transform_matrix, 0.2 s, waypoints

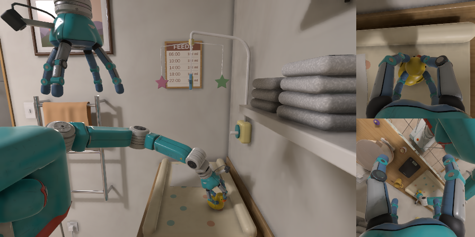R 291 9 1430, 0 0 -100, 0 100 0, 126, tips 0 -73 123, 72 0 123, 0 72 123, -72 0 123. L 642 397 950, 51 11 -85, 61 -75 26, 41, tips 0 23 123, 25 0 123, 0 -31 123, -31 0 123. Camera 489 -353 1440, -4 98 -19, 100 4 -1
right matrix: -1.000 0.001 -0.001 0.291 0.001 1.000 0.002 0.009 0.001 0.002 -1.000 1.430; gripper: 0.126; thumb: 0.000 -0.073 0.123; index: 0.072 0.000 0.123; middle: 0.000 0.072 0.123; ring: -0.072 0.000 0.123
left matrix: 0.612 0.606 0.508 0.642 0.652 -0.750 0.109 0.397 0.447 0.265 -0.854 0.950; gripper: 0.041; thumb: 0.000 0.023 0.123; index: 0.025 0.000 0.123; middle: 0.000 -0.031 0.123; ring: -0.031 0.000 0.123

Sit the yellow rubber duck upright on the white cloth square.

right matrix: -1.000 0.001 0.000 0.291 0.001 1.000 0.002 0.009 0.000 0.002 -1.000 1.430
left matrix: 0.612 0.606 0.508 0.642 0.652 -0.751 0.109 0.397 0.447 0.265 -0.854 0.950; gripper: 0.023; thumb: 0.000 0.018 0.122; index: 0.018 0.000 0.121; middle: 0.000 -0.025 0.121; ring: -0.025 0.000 0.121
